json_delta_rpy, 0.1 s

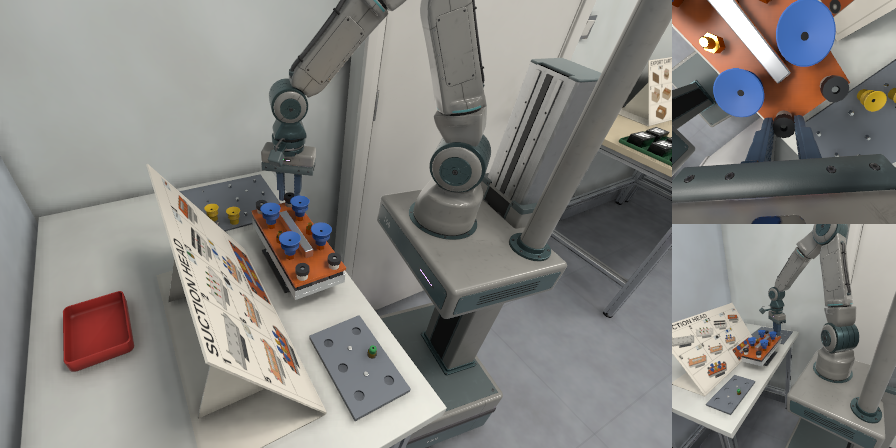R 413 -119 111, 0 0 -100, 90 -43 0, 24. Base. Camera 586 591 621, -30 -72 -63, -94 33 7

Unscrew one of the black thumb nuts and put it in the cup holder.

{"arm": {"position": {"x": 0.2, "y": -0.3, "z": 0.3}, "rotation": {"roll": 0.0, "pitch": 0.0, "yaw": 12.6}, "grip": 0.00}}
